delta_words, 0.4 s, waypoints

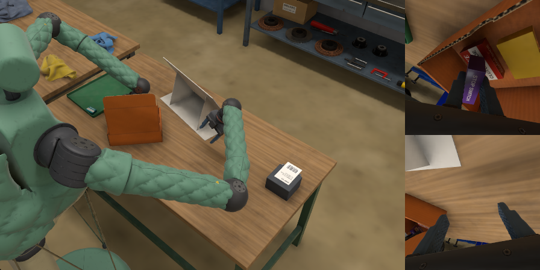R 35 1356 1345, -50 86 6, 56 38 -74, 80. L -392 1391 1485, -50 85 -18, 71 28 -65, 23. Base. Camera 2251, 1 71 70, 100 -1 0

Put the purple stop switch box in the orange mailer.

R up 1 tipaway 0 L left 5 down 4 near 3 tipaway 6 ccw 14 tipleft 8 close 11 B500500500
